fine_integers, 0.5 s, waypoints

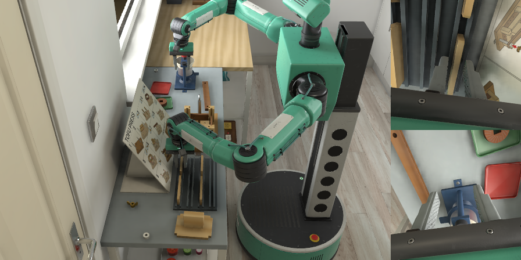R 583 -245 180, 0 0 -100, 100 0 0, 50. L 557 294 42, 0 0 -100, 100 1 0, 23. Base. Camera 438 1539 1219, 4 -78 -63, -100 -4 -1
58313,-24455,18037,22209,22203,-23,5020,55724,29386,4250,22141,22262,-62,2278,0,0,0

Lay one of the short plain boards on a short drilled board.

58301,-24455,18046,22090,22287,-28,5020,55728,29394,4269,22100,22194,-26,0,-34,-46,-1
